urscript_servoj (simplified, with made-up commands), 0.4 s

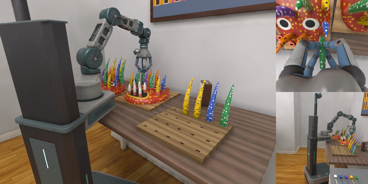R joints -26 53 28 87 0 67 -51, 586 -112 963, -4 2 -100, 91 42 -2, 17, tips 0 -17 156, 19 0 156, 0 19 157, -17 0 157. Torso joints 588. Base. Camera -567 -506 1203, 88 34 -32, 35 -94 -3
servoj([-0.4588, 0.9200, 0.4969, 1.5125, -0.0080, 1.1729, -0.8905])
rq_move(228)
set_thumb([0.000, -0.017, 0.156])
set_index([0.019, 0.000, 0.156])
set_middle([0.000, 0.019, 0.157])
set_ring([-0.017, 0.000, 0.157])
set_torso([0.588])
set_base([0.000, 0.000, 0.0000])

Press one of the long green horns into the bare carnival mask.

servoj([-0.4599, 0.9199, 0.5200, 1.5254, -0.0064, 1.1368, -0.8907])
rq_move(252)
set_thumb([0.000, 0.002, 0.145])
set_index([-0.013, 0.001, 0.135])
set_middle([0.002, -0.013, 0.136])
set_ring([0.013, 0.001, 0.137])
set_base([0.000, 0.000, 0.0003])
